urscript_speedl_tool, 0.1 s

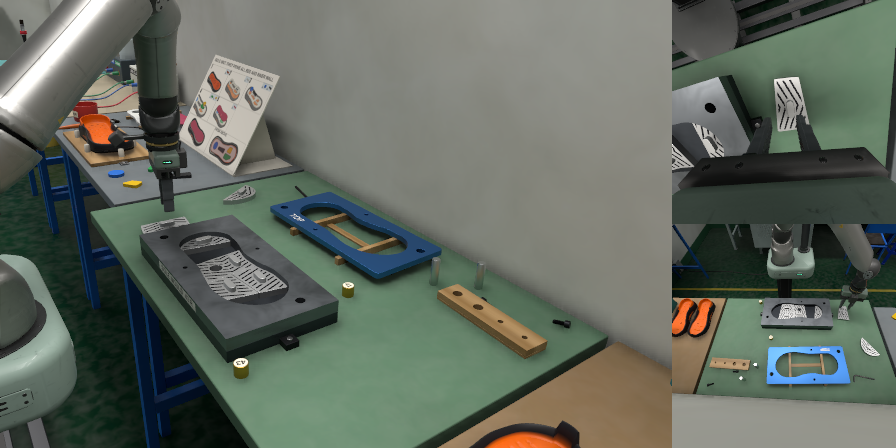R -341 467 1095, 0 100 -1, -41 0 91, 34. Base. Camera 538, 2 42 91, 100 -4 0

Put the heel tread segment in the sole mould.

speedl(in_tool([0.006, 0.012, 0.051, 0.01, -0.07, -0.13]), a=5)
rq_move(175)
set_base([0.000, 0.000, 0.00])
